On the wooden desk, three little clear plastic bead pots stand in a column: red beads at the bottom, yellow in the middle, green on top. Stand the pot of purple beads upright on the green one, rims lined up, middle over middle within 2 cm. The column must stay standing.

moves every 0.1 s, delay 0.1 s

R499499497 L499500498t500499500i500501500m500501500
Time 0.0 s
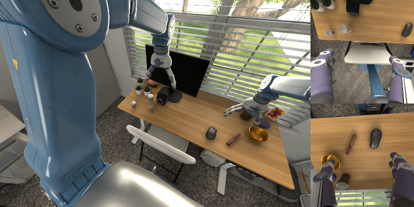C549 R618625333500600500412500547126t500425646i512574647m488574647e581531264 L506583362500600500588500452126t500575645i512426647m488426647e467502288

L495500501t500488500i500512500m500512500
L487504506i500512500m500512500
R498499498 L476509514t500489500i500511500m500511500
L465513521t500493500i500511500m500511500
L458515526t500494500i500511500m500511500
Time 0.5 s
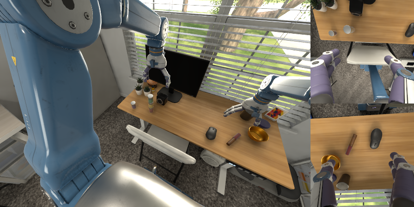C548 R619625333500600500412500547126t500425646i512574647m488574647e581531264 L499585367500600500588500452105t500562646i512439647m488439647e462503292

L457516527t500495500i500511500m500511500
L456517527t500494500i500511500m500511500
L456517527t500493500i500510500m500510500
L456520527t500492500i500504500m500504500
L457524526t500491500i500503500m500503500
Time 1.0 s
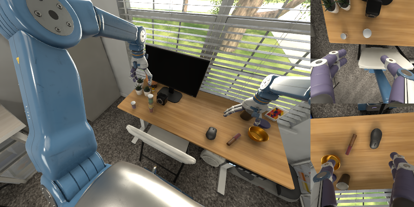C549 R619625333500600500412500547126t500425646i512574647m488574647e581531264 L478595382501600499588499452079t500552646i512456647m488456647e444510306

L459528524t500498500i500500499m500500499
L462533521t500497499i500507499m500507499
L467537518t500497499i500501500m500501500
L470542515501499501500t500496499
L476545511t500494500i500503500m500503500
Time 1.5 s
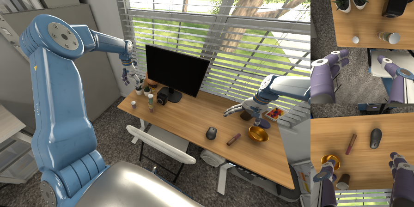C549 R619625333500600500412500547126t500425646i512574647m488574647e581531264 L459613395500600499588499452069t500545645i512459646m488459646e434523318

L481548508t500498500i500499500m500499500
L486549504
L491551501
L494544499
L496534498
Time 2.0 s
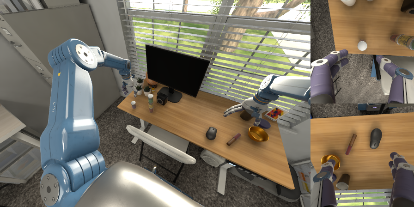C549 R619625333500600500412500547126t500425646i512574647m488574647e581531264 L452640399500600499588500453067t500543645i512458647m488458647e434537327

L497523497
L498513496
L498506496
L497502497
L497500497
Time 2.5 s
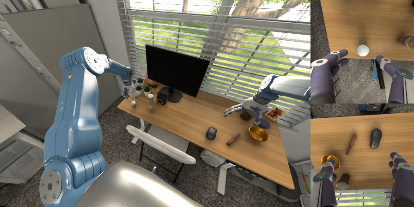C549 R619625333500600500412500547126t500425646i512574647m488574647e581531264 L452650400500600500588500452067t500543645i512458647m488458647e436544331

hold
hold
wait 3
L496497496
hold
hold
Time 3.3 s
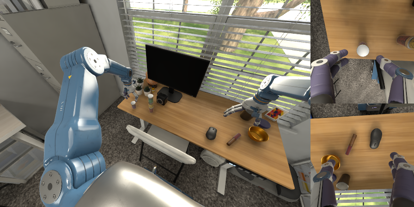C549 R619625333500600500412500547126t500425646i512574647m488574647e581531264 L452650399500600500588500452067t500543645i512458647m488458647e436544331

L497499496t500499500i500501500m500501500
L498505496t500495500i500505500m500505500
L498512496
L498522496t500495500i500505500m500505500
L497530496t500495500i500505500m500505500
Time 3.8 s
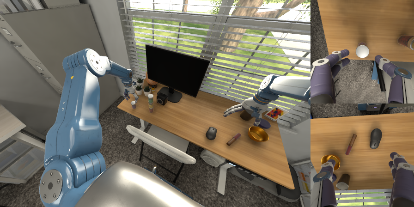C549 R619625333500600500412500547126t500425646i512574647m488574647e581531264 L452654399500600500588500452059t500539645i512462647m488462647e437545332

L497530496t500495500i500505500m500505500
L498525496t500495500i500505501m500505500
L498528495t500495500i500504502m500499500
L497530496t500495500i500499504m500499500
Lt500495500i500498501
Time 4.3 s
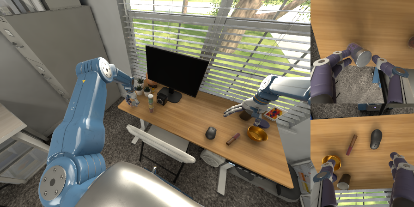C548 R619625334500600500412500547126t500425646i512574647m488574647e581532265 L453667400499600501588502452049t500532645i512465646m488466647e441553336

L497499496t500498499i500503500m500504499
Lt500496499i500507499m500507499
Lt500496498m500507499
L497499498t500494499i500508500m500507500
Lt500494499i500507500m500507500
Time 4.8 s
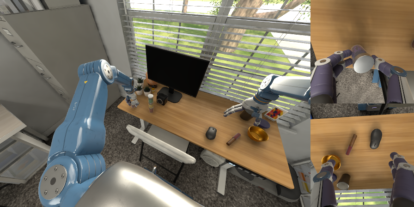C548 R619624333500600500412500547126t500425646i512574647m488574647e581531265 L453669399500600500588500452039t500525644i512468646m488471646e441555336

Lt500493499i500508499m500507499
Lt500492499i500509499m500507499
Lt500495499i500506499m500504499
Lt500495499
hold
